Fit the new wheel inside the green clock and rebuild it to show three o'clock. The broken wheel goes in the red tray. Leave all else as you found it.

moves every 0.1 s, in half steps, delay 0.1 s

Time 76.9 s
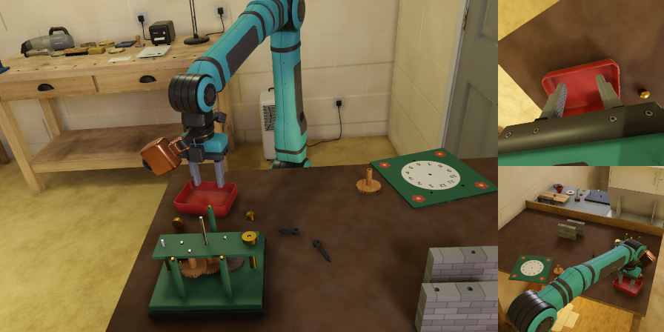C530 R464624452500600500596500472050

R438484389
R432492380
R436494388
R445496406
R465496440
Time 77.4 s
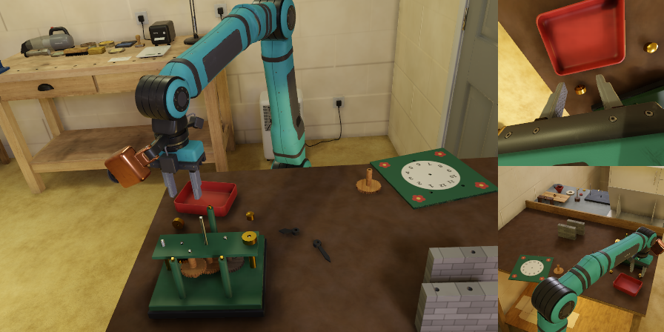C530 R452621430501600500596500472050

R482498471
R496496492
hold
hold
hold
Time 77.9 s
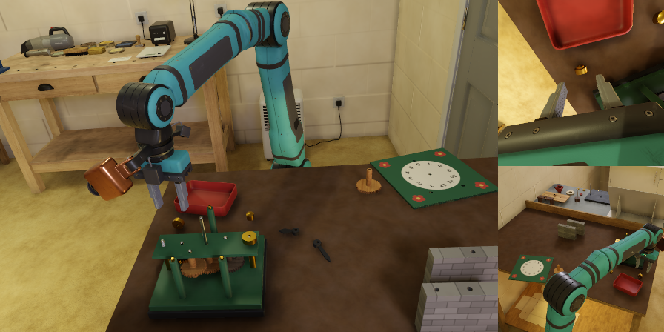C530 R448621424500600500596500472050

R504514506502498501492
R506528508504498501500
R508538509506498502500
R506538506506498502500
R504526506
hold
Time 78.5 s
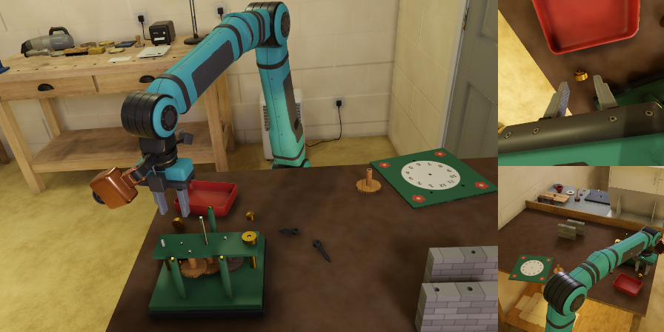C530 R449627425500600503596501473042

R501502503
hold
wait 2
R501504503
R501512503
R501520503
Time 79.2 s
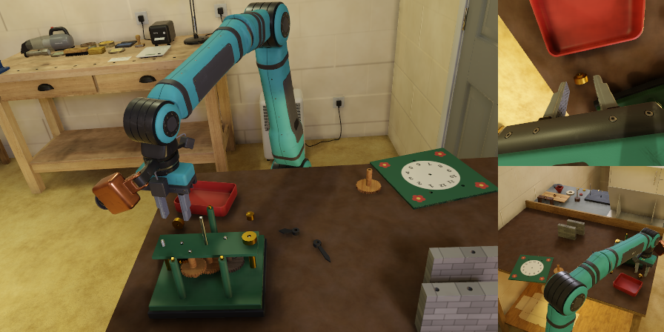C530 R449629425499600503596501474042

R501522503
R501524503
R501522503
hold
R502506501
